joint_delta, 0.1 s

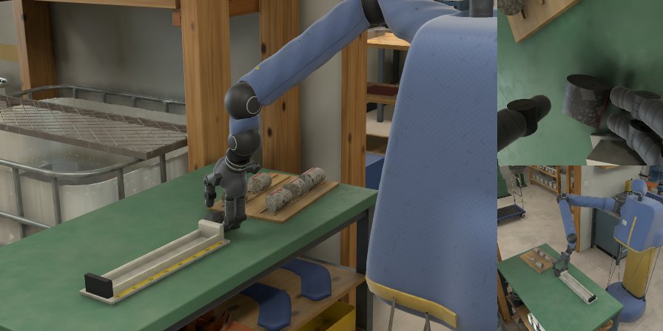R joints 104 29 -124 109 -62 -29 2, 837 -172 903, 50 -13 -85, -83 21 -52, 60, tips 0 -42 176, 15 40 178, -15 40 178. Torso joints 725. Base. Camera -567 1261 1644, 64 -71 -29, -75 -66 -3

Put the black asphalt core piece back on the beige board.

R492500499493508494492501t500499500i500501500m500501500 B500500500
